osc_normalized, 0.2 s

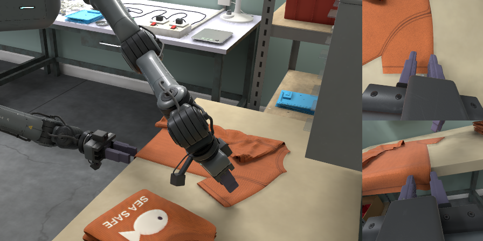R 396 266 738, 73 69 0, 69 -73 0, 29. L 674 425 799, -5 55 -83, 100 9 1, 24. Base. Camera 1323 11 1366, -81 36 -47, 39 92 4

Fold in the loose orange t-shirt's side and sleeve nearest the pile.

[0.018, 0.027, 0.001, 0.000, 0.000, -0.006, 0.39, 0.016, -0.016, -0.056, 0.010, 0.004, -0.001, 0.49, 0.000, 0.000, 0.000]
